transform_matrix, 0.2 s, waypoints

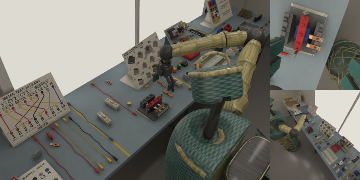R 524 -330 267, 1 1 -100, -100 1 -1, 104. Base. Camera -178 663 1298, 51 -54 -67, -73 -69 0
matrix: -0.008 -1.000 0.011 0.524 -1.000 0.008 0.009 -0.330 -0.009 -0.011 -1.000 0.267; gripper: 0.104
base: 0.000 0.000 0.000

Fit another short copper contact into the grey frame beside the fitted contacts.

matrix: 0.000 -1.000 0.006 0.540 -1.000 0.000 0.005 -0.331 -0.005 -0.006 -1.000 0.306
